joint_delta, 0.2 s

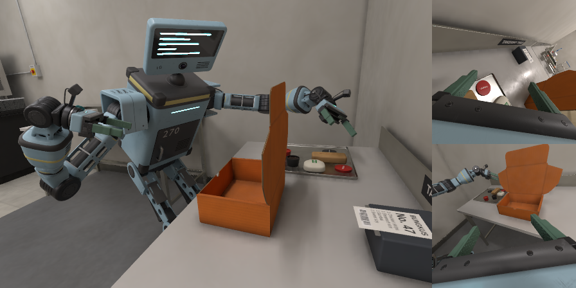R joints 22 48 67 133 -60 89 -21, 330 -379 243, 61 72 -33, 77 -63 4, 110. L joints 110 37 -62 60 -73 47 -7, 780 221 154, 60 -66 -44, -46 -74 49, 110. Torso joints 313. Base. Camera 975 -679 376, -65 70 -30, 75 66 -8

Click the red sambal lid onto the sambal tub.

L519493479480424546463500
